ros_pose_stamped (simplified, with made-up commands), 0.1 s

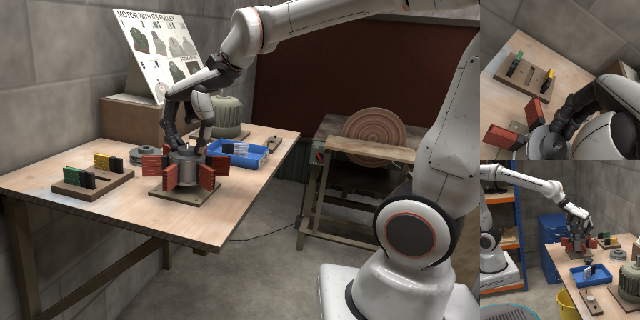R 506 -208 916, 0 0 -100, 93 -37 0, 38, tips 21 37 176, 34 95 178, 9 96 178, -14 61 80, -31 60 72. Base. Camera 298 549 1185, 10 -93 -35, -99 -14 8
pose: {position: {x: 0.5062, y: -0.2084, z: 0.9161}, orientation: {x: -0.828, y: -0.560, z: -0.002, w: 0.001}}
gripper: {position: 0.0376}
thumb: {thumb_x: 0.0208, thumb_y: 0.0368, thumb_z: 0.1764}
index: {index_x: 0.0340, index_y: 0.0951, index_z: 0.1782}
middle: {middle_x: 0.0086, middle_y: 0.0962, middle_z: 0.1776}
ring: {ring_x: -0.0141, ring_y: 0.0606, ring_z: 0.0796}
little: {little_x: -0.0311, little_y: 0.0596, little_z: 0.0723}
base: {forward: 0.0000, left: 0.0000, turn_left: 0.000}

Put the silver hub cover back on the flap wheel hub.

pose: {position: {x: 0.5059, y: -0.2084, z: 0.9157}, orientation: {x: -0.828, y: -0.560, z: -0.001, w: 0.002}}
gripper: {position: 0.0422}
thumb: {thumb_x: 0.0208, thumb_y: 0.0342, thumb_z: 0.1764}
index: {index_x: 0.0340, index_y: 0.0981, index_z: 0.1782}
middle: {middle_x: 0.0086, middle_y: 0.0992, middle_z: 0.1776}
ring: {ring_x: -0.0142, ring_y: 0.0604, ring_z: 0.0798}
little: {little_x: -0.0305, little_y: 0.0595, little_z: 0.0723}
base: {forward: -0.0002, left: -0.0001, turn_left: -0.001}
